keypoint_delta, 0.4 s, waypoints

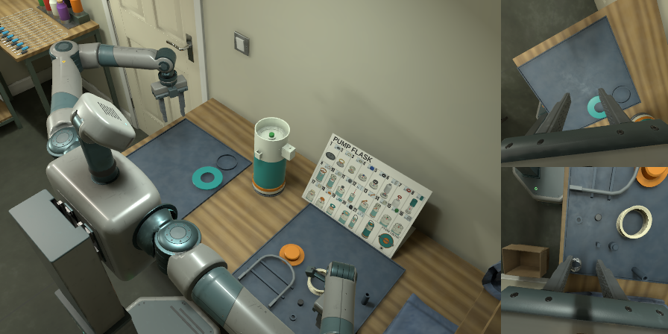R 249 1277 555, 0 100 1, 71 0 70, 54. L -294 1135 1329, 0 100 0, 88 0 48, 64. Base. Camera 1393, 1 73 68, 100 -1 0

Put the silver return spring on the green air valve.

R511534452501501499501500498 L500500500 B500500500
